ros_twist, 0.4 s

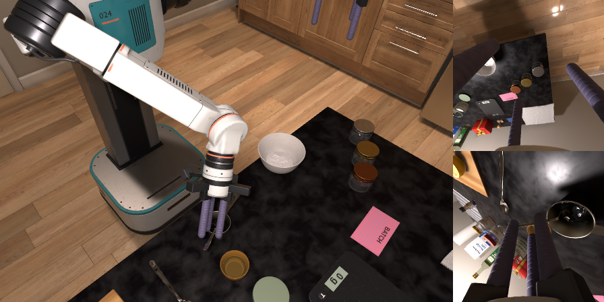R 752 -205 82, 35 -52 -78, -75 35 -57, 30. L 632 385 340, 0 0 -100, 0 100 0, 116. Camera 1046 -423 759, -49 46 -74, 68 73 0

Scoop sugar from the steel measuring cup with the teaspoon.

right_twist: {linear: {x: 0.036, y: -0.056, z: -0.023}, angular: {x: 0.18, y: 0.16, z: -0.07}}
right_gripper: {position: 0.030}
left_twist: {linear: {x: 0.000, y: -0.001, z: 0.001}, angular: {x: 0.00, y: 0.00, z: 0.00}}
left_gripper: {position: 0.116}
